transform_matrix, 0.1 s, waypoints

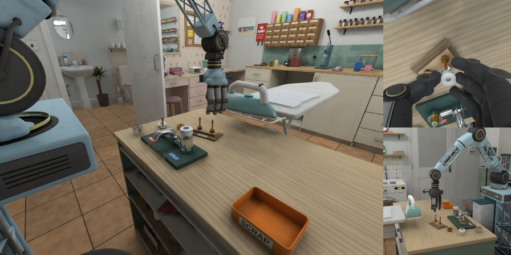R 706 72 141, -3 -5 -100, -45 -89 6, 22, tips 0 -22 175, 30 15 177, 0 23 179, -30 16 177. Camera 129 -455 386, 59 70 -40, 76 -65 -1
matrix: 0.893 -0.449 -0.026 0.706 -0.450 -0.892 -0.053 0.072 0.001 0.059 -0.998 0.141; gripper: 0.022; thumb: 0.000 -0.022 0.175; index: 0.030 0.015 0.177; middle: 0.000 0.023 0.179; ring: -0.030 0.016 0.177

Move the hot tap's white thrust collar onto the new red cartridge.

matrix: 0.893 -0.449 -0.025 0.706 -0.449 -0.892 -0.052 0.074 0.001 0.057 -0.998 0.103; gripper: 0.008; thumb: 0.000 -0.017 0.174; index: 0.030 0.016 0.177; middle: 0.000 0.016 0.176
